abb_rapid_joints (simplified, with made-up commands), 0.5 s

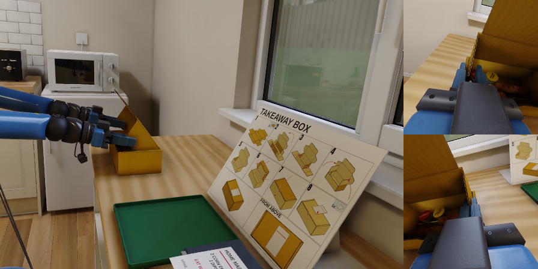R joints -26 -11 91 -82 -25 89, 541 -99 111, 97 0 -23, 0 -100 -1, 6. L joints -18 -14 92 -83 -18 88, 540 142 111, 97 2 -22, 2 -100 1, 24. Torso joints 757. Base. Camera 373 -1096 417, 36 89 -26, 93 -36 7
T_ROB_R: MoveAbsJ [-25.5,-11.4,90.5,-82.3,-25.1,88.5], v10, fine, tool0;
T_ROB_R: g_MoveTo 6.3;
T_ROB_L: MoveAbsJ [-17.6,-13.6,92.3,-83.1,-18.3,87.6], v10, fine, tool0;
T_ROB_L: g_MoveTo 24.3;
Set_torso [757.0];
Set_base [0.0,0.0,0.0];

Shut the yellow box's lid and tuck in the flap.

T_ROB_R: MoveAbsJ [-25.4,-11.1,90.2,-82.0,-25.0,88.1], v10, fine, tool0;
T_ROB_R: g_MoveTo 0.2;
T_ROB_L: MoveAbsJ [-17.6,-19.2,100.3,-71.1,-18.0,72.6], v100, fine, tool0;
Set_base [-0.1,0.0,0.0];
